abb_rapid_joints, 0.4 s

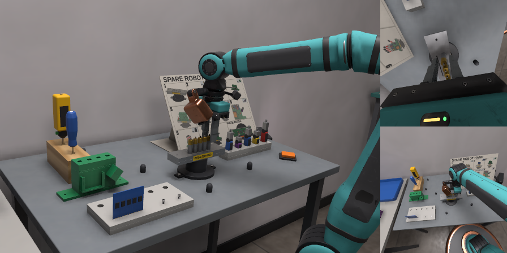R joints -29 -19 122 0 77 -67, 406 188 116, 0 0 -100, -99 -10 0, 28. Camera -465 864 474, 79 -54 -29, -55 -83 7
MoveAbsJ [-28.6,-19.3,121.9,0.0,77.2,-67.2], vmax, fine, tool0;
g_MoveTo 27.7;

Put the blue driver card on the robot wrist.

MoveAbsJ [-28.6,-19.4,120.8,0.0,78.6,-67.2], vmax, fine, tool0;
